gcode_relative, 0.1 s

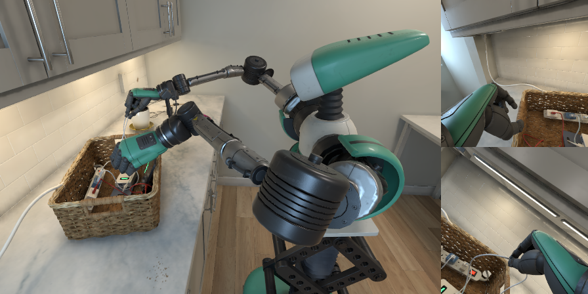R 694 -161 1172, 56 17 -81, 78 22 58, 0, tips 15 43 125, 16 53 126, 6 45 63, -10 43 56, -22 42 51. L 582 151 1156, 51 -28 -81, -70 -68 -21, 14, tips 15 -26 124, 15 -67 125, 6 -44 74, -10 -41 66, -21 -40 59. Base. Camera 306 673 1494, 5 -88 -47, -100 -6 1

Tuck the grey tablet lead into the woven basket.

T1 G91 G1 X8.6 Y12.1 Z-5.9 A-0.4 B1.8 C0.0 S0.0
T2 G91 G1 X0.0 Y0.0 Z0.0 A0.0 B0.0 C0.0 S14.0
